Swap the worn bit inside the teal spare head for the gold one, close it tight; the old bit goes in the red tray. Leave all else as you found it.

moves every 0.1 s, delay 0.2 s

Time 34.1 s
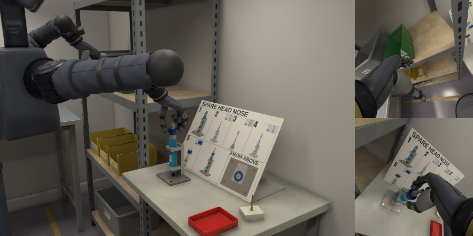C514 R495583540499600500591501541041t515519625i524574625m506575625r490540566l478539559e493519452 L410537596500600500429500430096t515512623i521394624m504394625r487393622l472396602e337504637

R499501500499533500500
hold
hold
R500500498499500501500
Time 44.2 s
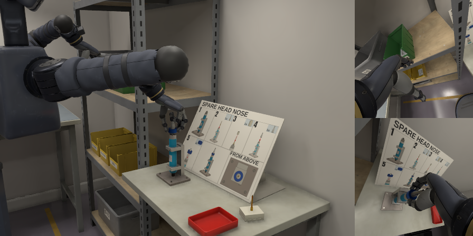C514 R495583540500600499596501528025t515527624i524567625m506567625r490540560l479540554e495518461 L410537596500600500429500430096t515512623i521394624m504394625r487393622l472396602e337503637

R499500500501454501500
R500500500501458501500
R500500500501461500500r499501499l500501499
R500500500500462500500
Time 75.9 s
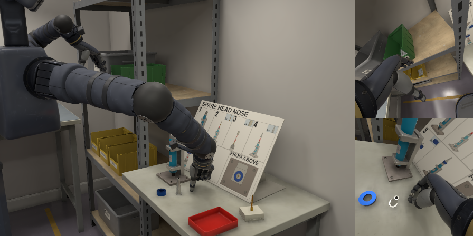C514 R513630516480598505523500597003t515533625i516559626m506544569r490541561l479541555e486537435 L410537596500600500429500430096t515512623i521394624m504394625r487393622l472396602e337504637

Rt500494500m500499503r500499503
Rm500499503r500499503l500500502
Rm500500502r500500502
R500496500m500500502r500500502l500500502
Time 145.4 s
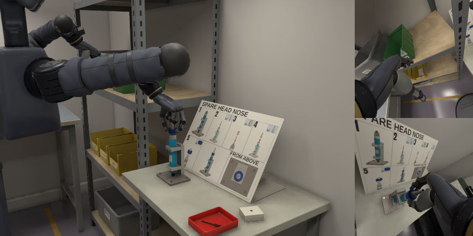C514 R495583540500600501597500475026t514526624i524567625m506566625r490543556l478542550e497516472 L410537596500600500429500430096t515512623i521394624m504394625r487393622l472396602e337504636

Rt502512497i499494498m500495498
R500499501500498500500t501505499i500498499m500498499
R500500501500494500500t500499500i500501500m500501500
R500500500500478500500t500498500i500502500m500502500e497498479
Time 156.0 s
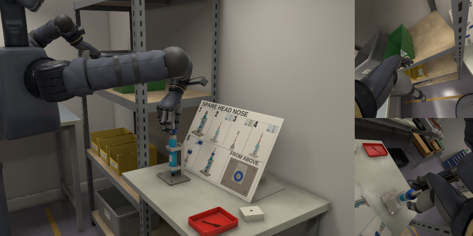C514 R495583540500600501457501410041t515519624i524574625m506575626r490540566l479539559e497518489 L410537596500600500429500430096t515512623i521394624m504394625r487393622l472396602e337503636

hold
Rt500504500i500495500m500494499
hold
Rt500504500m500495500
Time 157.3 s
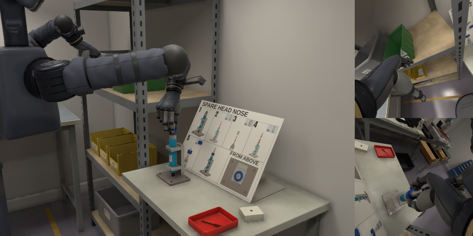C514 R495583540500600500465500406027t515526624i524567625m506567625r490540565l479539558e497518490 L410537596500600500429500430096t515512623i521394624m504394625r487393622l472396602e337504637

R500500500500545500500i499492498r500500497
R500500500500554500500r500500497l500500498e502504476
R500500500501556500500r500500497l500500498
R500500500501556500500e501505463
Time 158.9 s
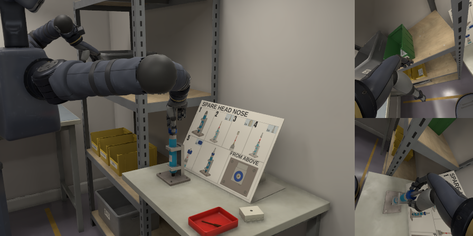C514 R495583540500600500495500600025t514526624i524566626m506566625r490542556l478542551e488522439 L410537596500600500429500430096t515512623i521394624m504394625r487393622l472396602e337504636

R499500500500537500500t504513497
R499500500499539500500
R500500500499543500500
R500500500499546499500
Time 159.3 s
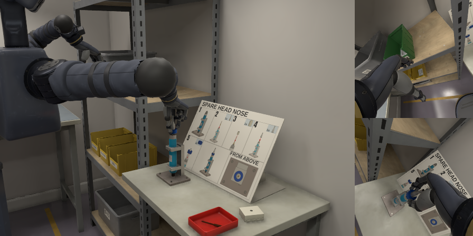C514 R495583540500600501548500588025t514526624i524566626m506567625r490542556l478542551e487523438 L410537596500600500429500430096t515512623i521394624m504394625r487393622l472396602e337504636

R499500500499550499500
R499500501499554500500e518484558
R500500501499556500500
R500500501498553499500
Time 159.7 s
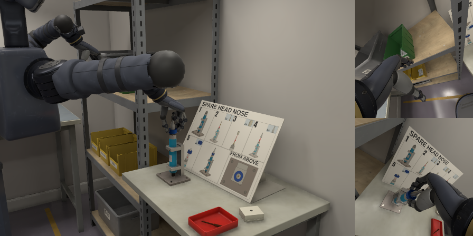C514 R495583540499600502593500536025t515526624i524566626m506567625r490542556l478542551e493520451 L410537596500600500429500429096t515512623i521394624m504394625r487393622l472396602e337504636

R499499501498534499500e505495539
hold
Rt505512497
hold
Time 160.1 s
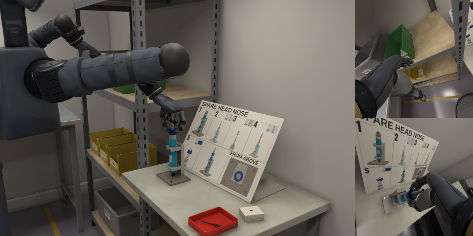C514 R495583540501600501597500477025t514526624i524566626m506567625r490542556l478542551e497517472 L410537596500600500429500430096t515512623i521394624m504394625r487393622l472396602e337504636

Rt503510498i499495498m500495498
R500500501499498500500t500503499i500498499m500498499
R500500500499493500500t499499500i500501500m500501500
R500500500500476500500t499498500i500502500m500502500
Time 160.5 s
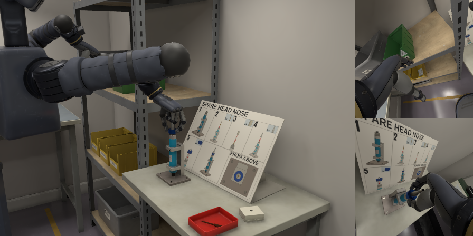C514 R495583540501600501597500476026t516526624i524567625m506567625r490542556l478542551e497516473 L410537596500600500429500430096t515512623i521394624m504394625r487393622l472396602e337504636

R500500501500459500500t499497500i500503500m500504500
R500500499500451500500t499496500i500504500m500504500e489507448
R500500498500449500500t500494500i500507500m500506500r500500503l500499502
R499500499500449500500t500496500i499505500m500504500r500499504l501498505
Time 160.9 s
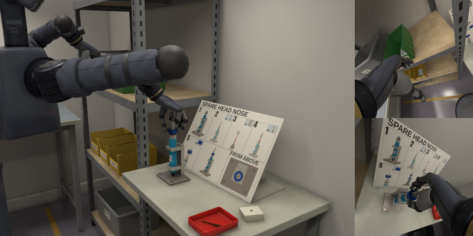C514 R495584541500600500598500518032t515523624i525569625m506570625r490542556l478542551e496518463 L410537596500600500429500429096t515512623i521394624m504394625r487393622l472396602e337504637

R500500500500451500500r500498507l500499504
R501500500500455500500r500500504
R501500500501458500500r500501503l500500502
R500500500501461500500r500500502
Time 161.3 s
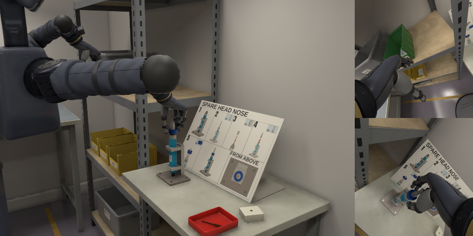C514 R495584540500600499567501574041t515519624i524575625m506575625r490541561l478540555e490522443 L410537596500600500429500430096t515512623i521394624m504394625r487393622l472396602e337504637

R501499499501462500500r500500502e497499496
R501499500500463500500l501500502
R501499501500462500500r500500501
R500501500500460500500r500499501e509508514
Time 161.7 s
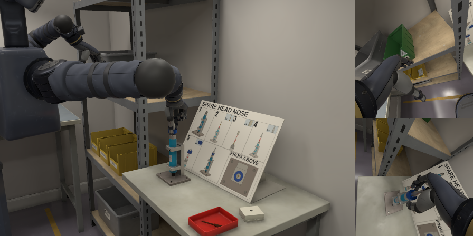C514 R495584540501600500507500600042t514518624i524575625m506575625r490541564l478540557e487524437 L410537596500600500429500430096t515512623i521394624m504394625r487393622l472396602e337504636

R500501500500457500500l500499501
R500501499500453501500r500499501
R500499501500450500500
R499500501500449500500
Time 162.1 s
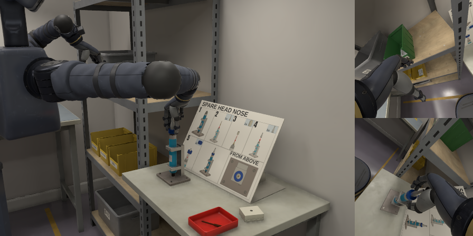C514 R495584540501600500448500586042t514518624i524575625m506575625r490540566l478539559e490526444 L410537596500600500429500430096t515512623i521394624m504394625r487393622l472396602e337504636

R499500500499449500500e513498546
R500500500499449500500
R500500500500448499500e507494546
R500501500499448499500
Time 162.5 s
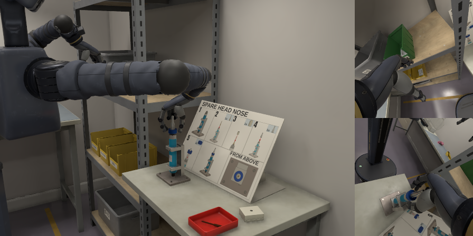C514 R495583540500600501404500527042t514518624i524575625m506575625r490540566l478539559e496526461 L410537596500600500429500429096t515512623i521394624m504394625r487393622l472396602e337504636

R501500500499449499500e501491540
R500500500499449499500
R500499500499449498500e498491530
R501499499499449498500e497486526
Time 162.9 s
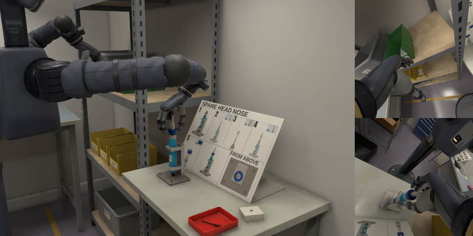C514 R495584540499600501412500453042t514518624i524575625m506575625r490540566l478539559e498524479 L410537596500600500429500429096t515512623i521394624m504394625r487393622l472396602e337504636

R501499499499453499500e496482519
R500500500499472500500
R500500500500490499500
hold
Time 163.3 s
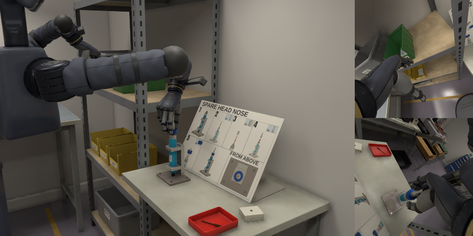C514 R495584540500600500462500407042t514518624i524575625m506575625r490540566l478539559e497519489 L410537596500600500429500430096t515512623i521394624m504394625r487393622l472396602e337503636

R501500499500500500500
hold
hold
Rt501505500i500495500m500495500
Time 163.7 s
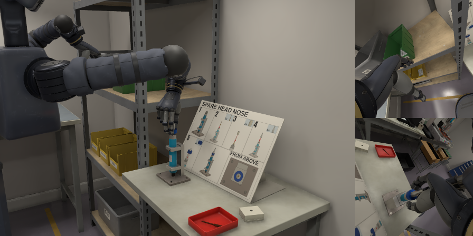C514 R495584540500600500466500406042t514518624i524575625m506575625r490540566l478539559e497518490 L410537596500600500429500430096t515512623i521394624m504394625r487393622l472396602e337504637

hold
Ri500495500m500495500
Rt500504500i500495500m500495500
Ri500495500m500495500
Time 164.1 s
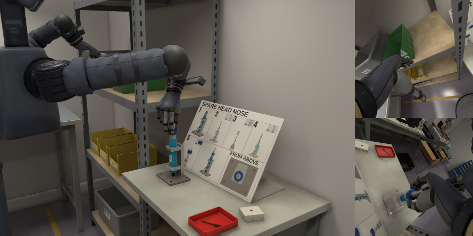C514 R495584540500600500465500406035t515522624i524571625m506571625r490540566l478539559e497518490 L410537596500600500429500430096t515512623i521394624m504394625r487393622l472396602e337504636

Rt500504500i500495500m500495500
Rt500503499i500498499m500499499
Rt501509498i499495498m500496498r500500498l501501498
Rt501516496i499493498m500493497r500500497
Rt501516496i499492498l501501497
R500499500500505500500t501516496i499491498m500492497r500500497e499496500
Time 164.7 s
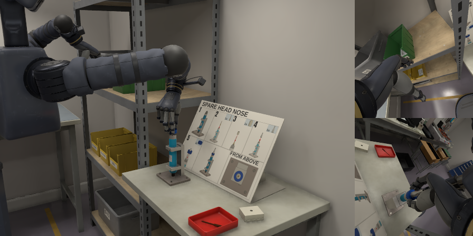C514 R495584540500600500465500406027t515525624i524567625m506567625r490540565l479539558e497518490 L410537596500600500429500430096t515512623i521394624m504394625r487393622l472396602e337504637

R500499500500524500500r500500497l500500498e500498494
R500499500500542500500t502516496r500500497l500500498
R500500500500551500500i498491498r500500497l500500498
R500500500501552500500e502504471
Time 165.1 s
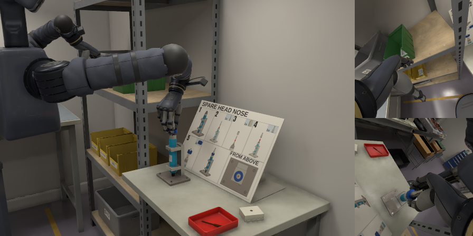C514 R495584540500600500444500417026t515526624i524567625m507567625r490540561l479540556e497518489 L410537596500600500429500430096t515512623i521394624m504394625r487393622l472396602e337504636

R499499500501552500500r500501497l500501498
R499499500500552500500
R500500500500552500500e497501459
R500499500501552500500t503516496r500501498l500501498
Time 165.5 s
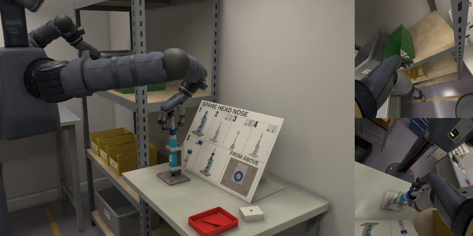C514 R495584540501600500402501480026t515526624i524567626m507566625r490541558l478541553e498520478 L410537596500600500429500430096t515512623i521394624m504394625r487393622l472396602e337504636

R500499499501552500500
R500500500501551500500e488503453
R500500500501551500500r500502499
R500499499501551500500
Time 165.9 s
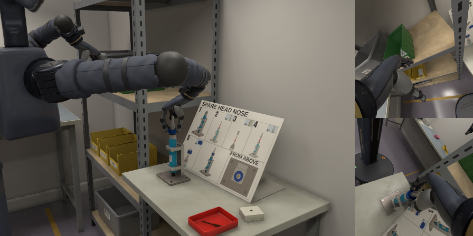C514 R495584540501600500416501554026t515526624i524567626m507566625r490542556l478542551e496521459 L410537596500600500429500430096t515512623i521394624m504394625r487393622l472396602e337504636

R499499500501546500500e486501469
R499500500500541500500
R499499500500538500500
R499500500500537500500
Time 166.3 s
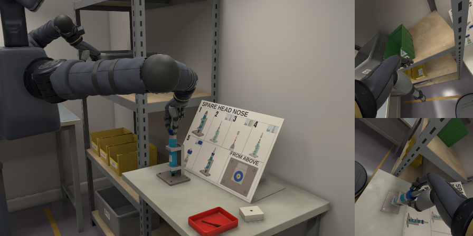C514 R495584540500600500471500596026t516526624i524566626m506566625r490543555l478542551e490522443 L410537596500600500429500430096t515512623i521394624m504394625r487393622l472396602e337504637

R499500500500536500500e497508494
R499500500500537500500
R500500500500540499500e504509505
R500499500499542499500e509509514
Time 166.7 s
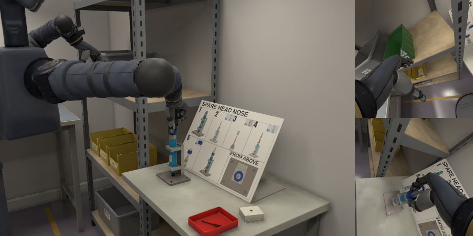C514 R495584540500600500519500598026t514526624i524566626m506566625r490543555l478542551e487524437 L410537596500600500429500429096t515512623i521394624m504394625r487393622l472396602e337504637

R500500500499546500500
R500500500499550500500
R500499500499553499500t506516496m499491497
R501500499499550499500
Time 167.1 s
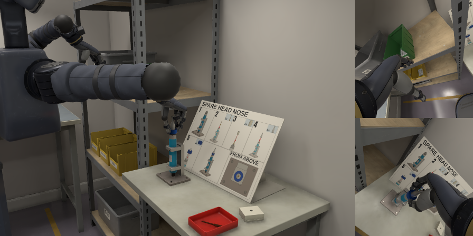C514 R495584540499600501578500562026t513526624i524566626m507568625r490543555l478542551e490526443 L410537596500600500429500430096t515512623i521394624m504394625r487393622l472396602e337504636

R501500499499531499500
R500500499499512499500
Rt508516496m499490497
hold
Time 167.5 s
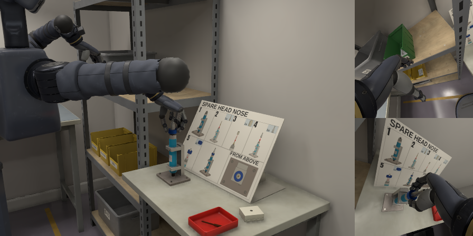C514 R495584541500600501599500511025t512526624i524565625m506568625r490543555l478542551e496525461 L410537597500600500429500429096t515512623i521394624m504394625r487393622l472396602e337504636

Rt506512497i499494498m500492497
Rt502504499i500498499m500498499
Rt500499500i500501500m500501500
Rt500498500i499502500m500502500
Rt500497500i499503500m500504500
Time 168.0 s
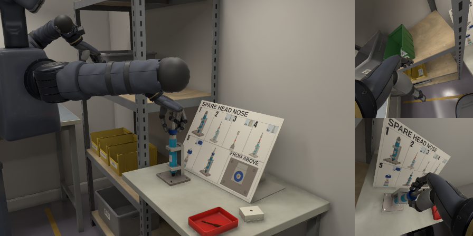C514 R495584541501600500600499510026t513526624i525565625m506568625r490543555l478542551e496525462 L410537596500600500429500430096t515512623i521394624m504394625r487393622l472396602e337504636

Rt500496500i499504500m500505500
R500499500t501490500i500513500m500510500r500498504l501498504
Rt502492500i500511500l500499503
Ri500507500m500505500r500498507l501498506
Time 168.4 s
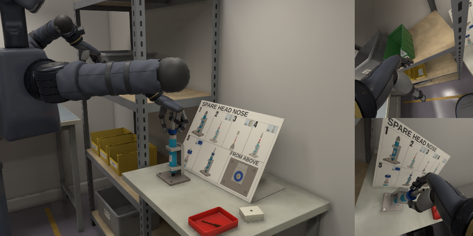C514 R495584540501600500600499509033t512523624i524569625m506572626r490543555l478542551e496525462 L410537596500600500429500430096t515512623i521394624m504394625r487393622l472396602e337504636

R500500500i500501500r500500504l500499503
R500499500r500500502l500500503
R500490500r500500502l500500502e500492498
R500478500t501499501
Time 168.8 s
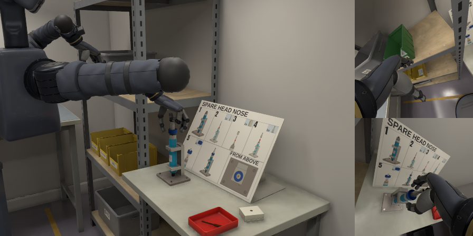C514 R495583540501600500600499510050t514515624i524580626m506580626r490541562l479539556e496525462 L410537596500600500429500430096t515512623i521394624m504394625r487393622l472396602e337504636

R499469500r500500502
R499466499t501500500r500500502l501500501
R500463498
R500465495500499501500r500499501l500500501
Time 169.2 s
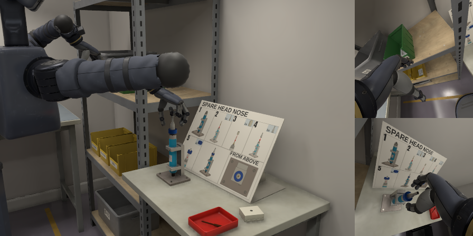C514 R495575540501600500600499510051t515514625i524580626m506580626r490541564l478539558e496521461 L410537596500600500429500429096t515512623i521394624m504394625r487393622l472396602e337503637

R500477486500493501500
R500489478500486500500
R501495472500483500500
R501497469500482500500
